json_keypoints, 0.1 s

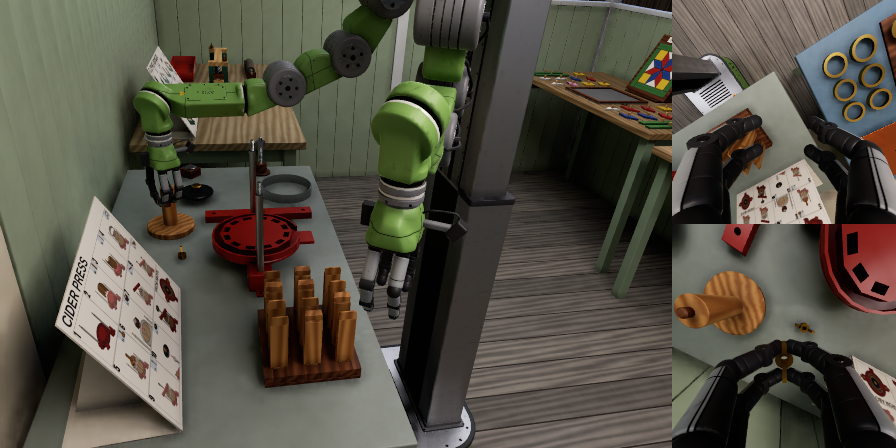R 628 -155 157, 0 0 -100, -54 84 0, 0, tips 18 -7 146, 18 8 146, -18 8 146, -18 -8 146. L 259 529 326, 0 0 -100, 53 85 0, 49, tips 18 33 147, 18 -32 146, -18 -32 146, -18 32 146. Base. Camera 478 1098 765, -20 -85 -48, -98 20 6
{"right": {"points": [628.3, -155.0, 276.8, 633.7, -163.1, 156.7, 622.8, -146.4, 156.8], "thumb": [18.4, -7.0, 145.9], "index": [18.4, 8.1, 146.2], "middle": [-18.4, 7.7, 145.8], "ring": [-18.4, -7.5, 145.7]}, "left": {"points": [258.0, 529.4, 446.5, 277.0, 558.6, 326.5, 240.0, 500.0, 326.4], "thumb": [18.4, 32.8, 146.5], "index": [18.4, -32.5, 146.2], "middle": [-18.4, -32.5, 146.2], "ring": [-18.4, 32.4, 146.3]}, "base": [0.0, 0.0, 0.000]}

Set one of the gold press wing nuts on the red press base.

{"right": {"points": [629.5, -153.2, 276.8, 634.9, -161.7, 156.8, 623.7, -144.5, 156.8], "thumb": [18.4, 9.3, 137.4], "index": [18.4, -15.4, 133.2], "middle": [-18.4, -15.4, 133.1], "ring": [-18.4, 14.4, 133.8]}, "left": {"points": [259.5, 531.0, 445.4, 278.6, 560.3, 325.4, 241.3, 501.1, 325.4], "thumb": [18.4, 32.8, 146.0], "index": [18.4, -32.7, 146.2], "middle": [-18.4, -32.7, 146.2], "ring": [-18.4, 32.6, 146.2]}, "base": [-38.4, -41.0, 0.000]}
